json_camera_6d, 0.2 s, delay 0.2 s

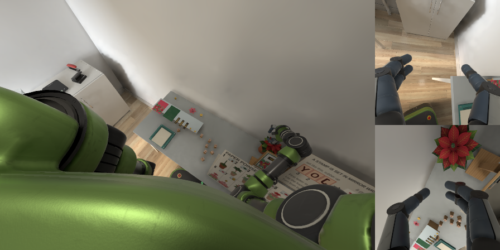R 522 66 786, 12 18 98, -2 98 -18, 29, tips 0 -24 145, 12 22 146, -12 23 147. L -594 67 794, -40 -17 90, 61 -78 12, 96, tips 0 57 145, 12 -57 147, -12 -57 147. Base. Camera 1013, 0 -43 -90
{"right": {"position": [0.522, 0.066, 0.786], "rotation": [0.993, 0.001, -0.117, -0.022, 0.984, -0.177], "gripper": 0.029, "thumb": [0.000, -0.024, 0.145], "index": [0.012, 0.022, 0.146], "middle": [-0.012, 0.023, 0.147]}, "left": {"position": [-0.594, 0.067, 0.794], "rotation": [-0.682, -0.599, -0.419, 0.611, -0.782, 0.122], "gripper": 0.096, "thumb": [0.000, 0.057, 0.145], "index": [0.012, -0.057, 0.147], "middle": [-0.012, -0.057, 0.147]}, "base": [0.000, 0.000, 0.000]}

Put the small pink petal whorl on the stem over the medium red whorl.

{"right": {"position": [0.417, 0.022, 0.777], "rotation": [0.985, 0.012, -0.170, 0.011, 0.991, 0.130], "gripper": 0.029, "thumb": [0.000, -0.024, 0.145], "index": [0.012, 0.022, 0.146], "middle": [-0.012, 0.023, 0.147]}, "left": {"position": [-0.577, 0.058, 0.800], "rotation": [-0.815, -0.315, -0.486, 0.330, -0.942, 0.058], "gripper": 0.080, "thumb": [0.000, 0.049, 0.146], "index": [0.012, -0.050, 0.147], "middle": [-0.012, -0.050, 0.147]}, "base": [0.000, 0.000, 0.000]}
